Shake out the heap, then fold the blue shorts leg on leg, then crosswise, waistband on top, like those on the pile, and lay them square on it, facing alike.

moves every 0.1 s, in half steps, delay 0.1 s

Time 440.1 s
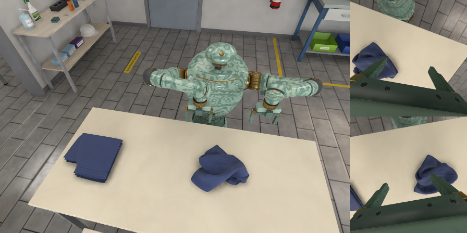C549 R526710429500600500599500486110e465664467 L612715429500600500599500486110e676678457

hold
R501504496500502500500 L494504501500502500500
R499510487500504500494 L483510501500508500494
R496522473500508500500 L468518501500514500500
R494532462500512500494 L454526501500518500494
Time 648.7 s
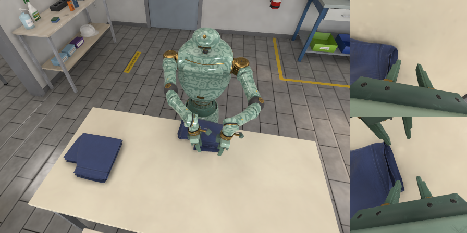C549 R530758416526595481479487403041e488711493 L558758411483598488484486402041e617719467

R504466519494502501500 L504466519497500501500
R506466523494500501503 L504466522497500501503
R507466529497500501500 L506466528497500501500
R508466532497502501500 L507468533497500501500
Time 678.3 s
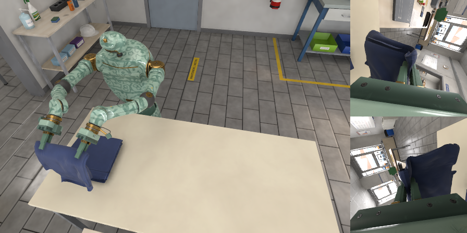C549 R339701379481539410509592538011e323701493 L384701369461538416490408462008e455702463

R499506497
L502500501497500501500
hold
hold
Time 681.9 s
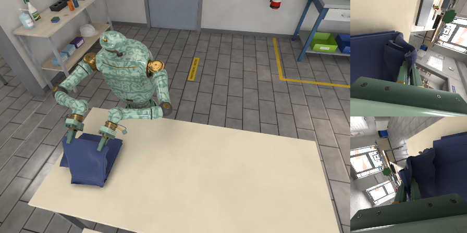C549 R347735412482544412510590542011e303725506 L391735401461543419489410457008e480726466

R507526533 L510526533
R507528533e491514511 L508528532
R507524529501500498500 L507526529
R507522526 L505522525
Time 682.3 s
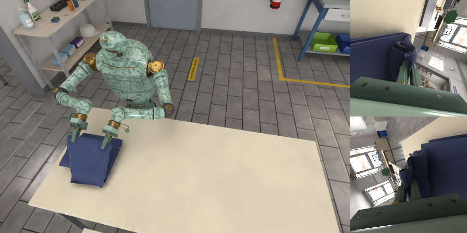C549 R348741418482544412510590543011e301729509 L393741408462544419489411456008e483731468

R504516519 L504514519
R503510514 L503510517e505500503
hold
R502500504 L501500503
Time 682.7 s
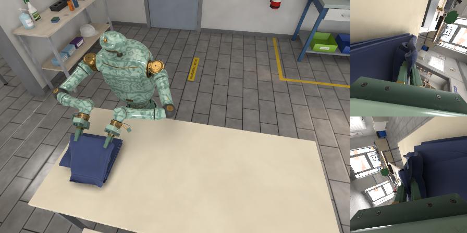C549 R349745422482545412510589544011e300731511 L394745412462544419489411456008e485733469

hold
hold
hold
hold
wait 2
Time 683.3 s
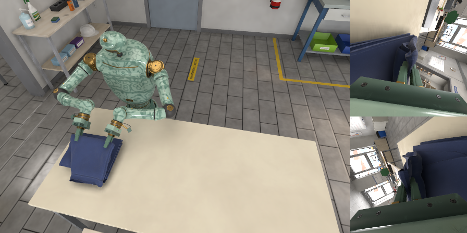C549 R349746423482545412510589544011e300731511 L394745412462545419489411456008e485733469

R501500506 L501500506
R503504509 L503504509
R503510514 L506510513
R505512518500502500500 L506512516
R506516521 L506516521
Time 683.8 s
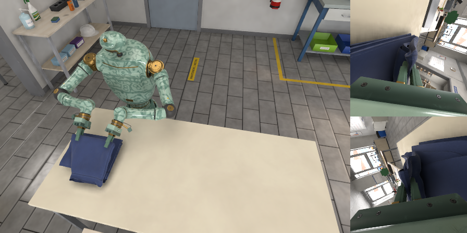C549 R350747424483545412510589544011e300732511 L395747414462544419489411456008e486734470

R509518523502500501500 L508518524
R508518524 L508520524
R507518526 L508518524501500498500
R507518526 L508518524
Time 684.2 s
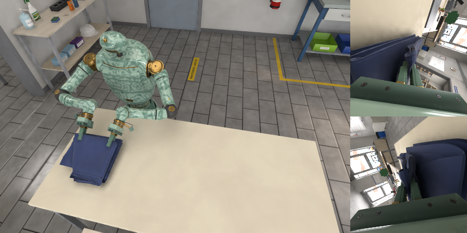C549 R351751429482545413510589544011e300735513 L396751418462544419489411456008e488737472

R508516524500502500500 L507518526
R508518524 L507518526
R508518524 L507518526
R506516523 L506516523
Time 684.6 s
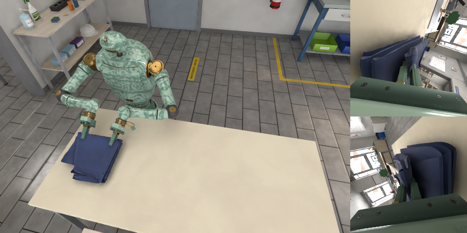C549 R353755434481546413510589544011e300738515 L397755423462545419489411456008e489739474

R504512519 L506512521
R503510517 L506510516
R504508512 L504508512
hold
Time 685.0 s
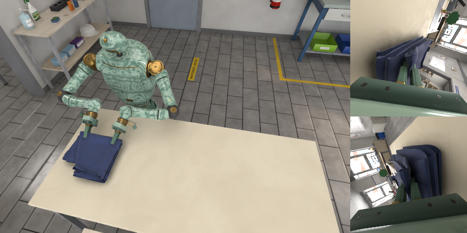C549 R354758438481546413510589544011e300741517 L399757427462544419489411456008e491742476

hold
L501504506
hold
R501496503500500500510 L501502506503500499506
R500490500500498500503e495490497 L501500506
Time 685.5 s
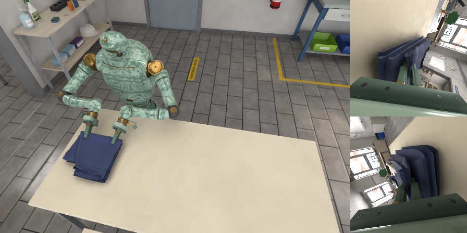C549 R354759438481546413510589544011e300742517 L399758427462544419489411457008e491742476

R500486500500498500508e493486496 L501498506504500498515
R500482500 L502492504
R500484500498500499504 L502496504504500501503
R500488500 L502496501
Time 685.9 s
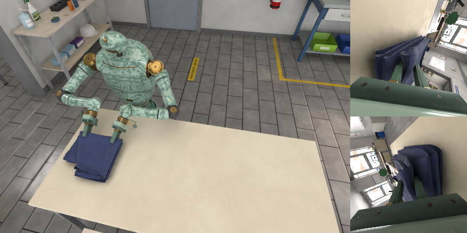C549 R354756438482545413510589544030e299740516 L399756428462544419489411456029e491742475

R501494503500500500500 L501498506503500499500
R503496514 L504498515
R507498526 L507500526
R509498537 L511498538e508502506
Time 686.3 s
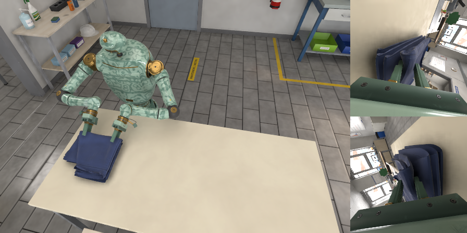C549 R354755440482545413510589544030e299740516 L399755429462545419489411455029e491742476

R512496544 L511498548e508504506
R512492551 L512494551
R511490553500500500503 L512490551500500500503
R511482548503500499500 L511480548501500498500
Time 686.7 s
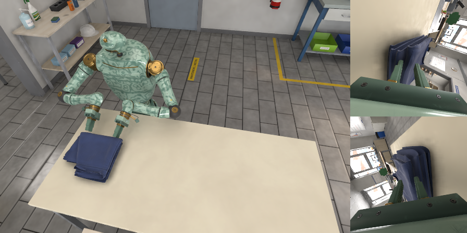C549 R357754450482545413510589544031e299743518 L402755439462546420489411455030e493743477

R511478541e511512498 L508476542504500498500
R506484523 L505482525
R502494508
hold
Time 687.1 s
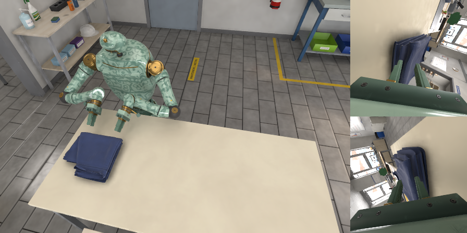C549 R358750456483546413510589545033e300746519 L403751446462547420488412454033e492745478

hold
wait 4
R500502500501500498500
hold
hold
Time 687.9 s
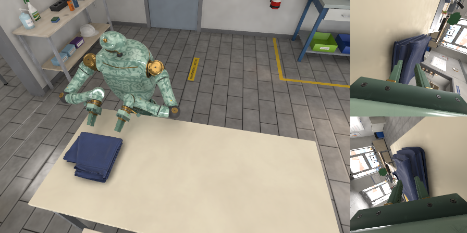C549 R358751456483547413511588546033e300746519 L403751446462547420488412454033e492745478

hold
R499492502502502497503 L502492501503496502503
R496486502506504494508 L503486502508494503508
R492478504509506489500 L506478502513490502500
R491472503513508484508 L507470500518486502509
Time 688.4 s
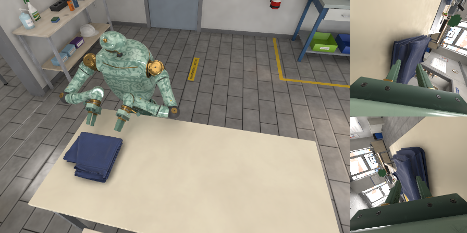C549 R358750456483549415513587547041e301746519 L404750446464549421490413451041e491745477

R488466504515512481500 L506464502523482505500e460488481
R488462504517512478509 L506462502524478507508
R491462503517512478500e498460474 L504460501526478505500
R491464503517512478508e478430471 L504462501526480505508e472442467
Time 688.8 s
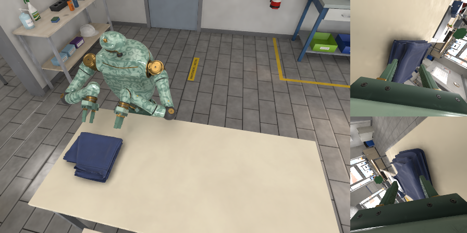C549 R355743457484561422529578555058e304746516 L405743446471560425500422437058e484743474

R492466504520512477500e471416476 L504464501526480505500e490412460
R495470504520512477508e471416483 L503468502526478505508e500398464
R497470501520514480500e476414486 L503468502526478505500e502396472
R500472500521516483507e484416487 L503470499528478504507e502406482
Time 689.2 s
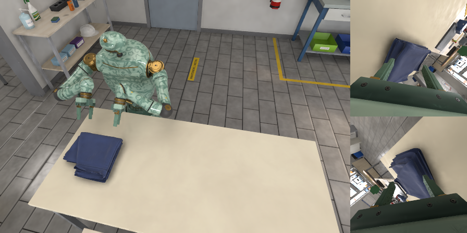C549 R354736457488573432546564561074e299730511 L406736446480572434513435425074e480727466

R499474494523518484500 L500472493529480503500
R497474486523518487507 L496474488528482502507
R497476479525518488500 L491476482528482502500
R497476472525520488507 L487474472528480502507
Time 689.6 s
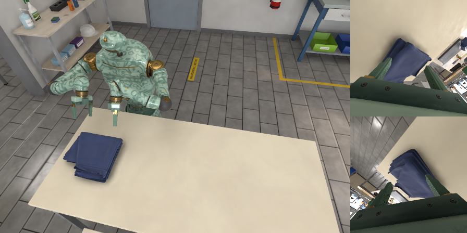C549 R353730456490584447561548563088e297714508 L406730445487584448526452416088e479710463

R496476466525520488500 L483476467526480500500
R495476461525520488507 L481478463526480500508
R497478455524518489500 L479478460526482500500
R497480450522518488506 L478478454526482500505
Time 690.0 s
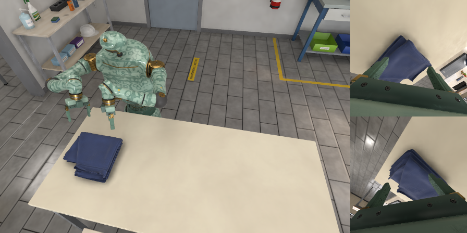C549 R352725449491593465574530561102e302704503 L402725438493593465539470413103e472702462

R498484453521518490500 L477484456523482501500
R497486457518516491500e545482475 L478488461521484502500
R498490467513510494500 L484490470514488500500
R498494477508506496500 L488492478509492501500
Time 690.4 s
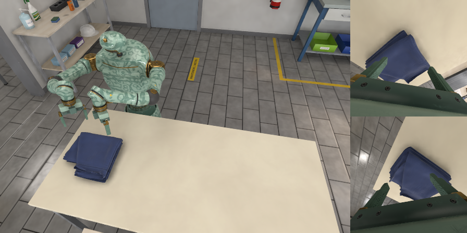C549 R352722439495598482583514554108e312697498 L397722428496598482550486414108e461696463

R501496488504504498500 L495494489
R499498497500502500500
L500500500500500500500
hold
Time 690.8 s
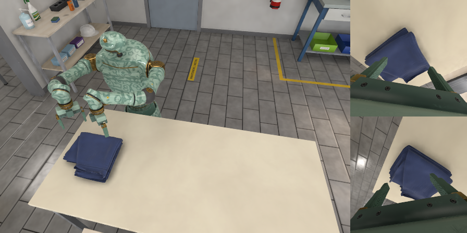C549 R352721435497599487585510552108e316696496 L396721425496599486553490416108e457694463

hold
R501498503 L498500499496496502500
L496504495494492506500
R498496503 L492508490490488508500e502524497
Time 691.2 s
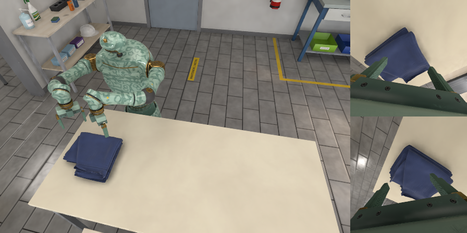C549 R352721435497599486585510552108e315696496 L395721425496599486554490416108e456695463

R495496504 L488510485486484510500
R491496506 L484516477484480513500
R490496508 L482520473483478515500
R488494507 L480526472480478516500
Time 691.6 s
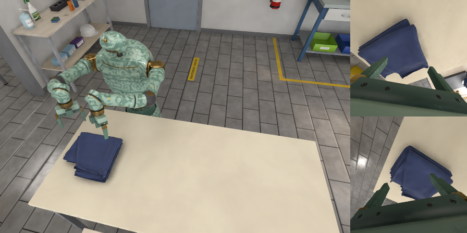C549 R351721436497599486585510552108e314696497 L393724421491597476564488424108e457700462

R488494507 L478528471480478516500
R487494508 L478530468482478517500
R486494510 L477532466482476517500
R486494510 L477536466480476516500
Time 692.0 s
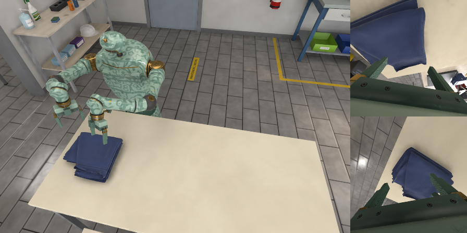C549 R348720437497599486585510552108e312695498 L388730414485591462577487438108e457708462

R486492510 L476536467480478516497
R485492512 L476538465480478516500
R482494512e481486514 L476540465480478516500
R482494512e480482516 L474544463482480517500
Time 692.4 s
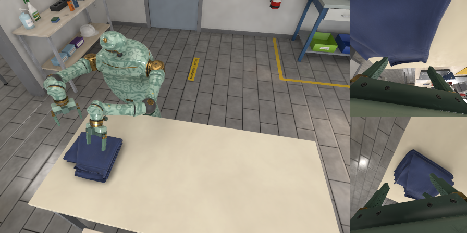C549 R345718439496599486585510552108e309694500 L383737407483583447588489454105e455715463

R482492512e480486516 L473546461483482518500
R482492512 L475548462487486516500
R482492509 L477544466488490514500
R486494510 L481534475491492511500
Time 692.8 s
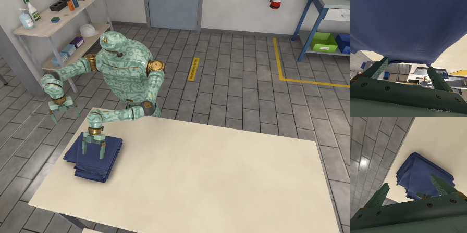C549 R341717441497599486585510552108e305692503 L378747398482575436595495468105e451722465

R490496508 L488524482493494507500
hold
L498504499
hold
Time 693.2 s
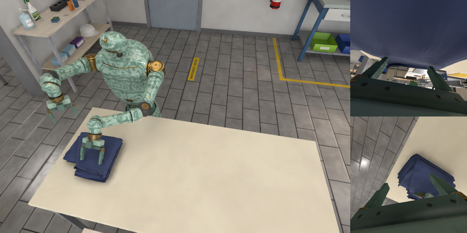C549 R338717443497599486585510552108e303691504 L375753394481570432596499472105e448725466

hold
hold
L501498498
R501498503 L501500496
L497502493
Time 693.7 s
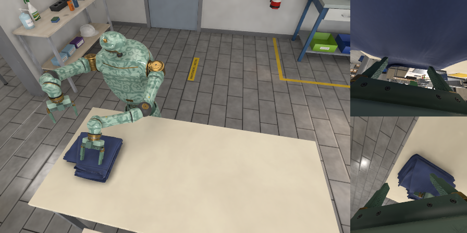C549 R339717442497599486585510552108e303691504 L375753394481570432596499472105e448725466

L498504492502500501500
L498502492
L498502492
L496502492
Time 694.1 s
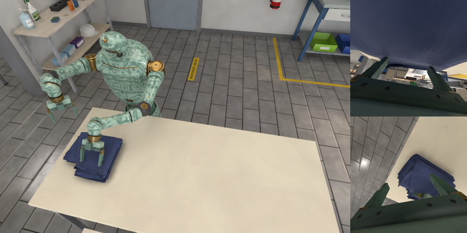C549 R338717443497599486585510552108e303691504 L374754392480571432596500472105e446724466

L497502491
L499502490
L498502492
L498502492
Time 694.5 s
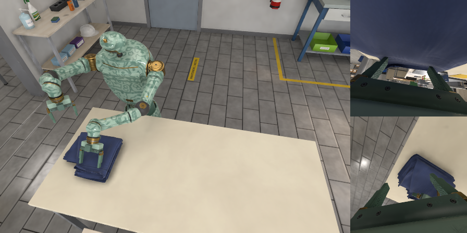C549 R338717443497599486585510552108e303691504 L374755389480571432596500472105e444723467

L498502492
L499502490
L498500489
L497500491
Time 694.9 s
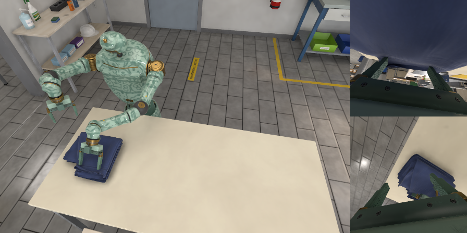C549 R338717443497599486585510552108e303691504 L373756387480571432596500472105e442723467

L497500491
L499500490
L499500490
L497502491
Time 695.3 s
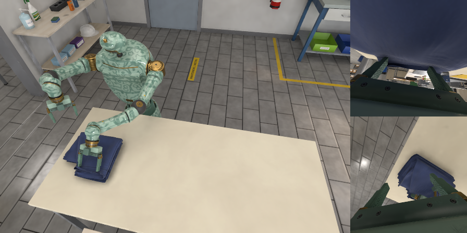C549 R338717443497599486585510552108e303691504 L373756385480571432596500472105e439721468

L497502491
L499502490
L499500490
L498500489
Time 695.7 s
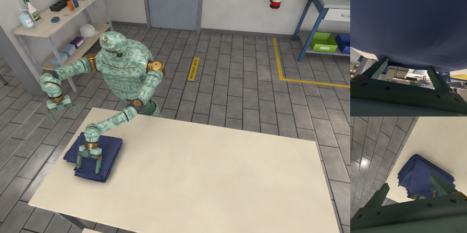C549 R338717443497599486585510552108e303691504 L372757382480571432596500472105e436720469

L498500489
L497502491497500501500
L499502490
L498502489
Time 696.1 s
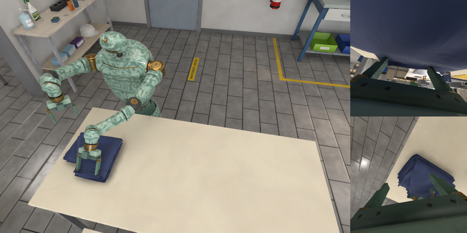C549 R338717443497599486585510552108e303691504 L371757380480570432596500472105e432718470

L498500489
L498500492498500499497e461480522
L501502496498500499490e477488513
Le491496506
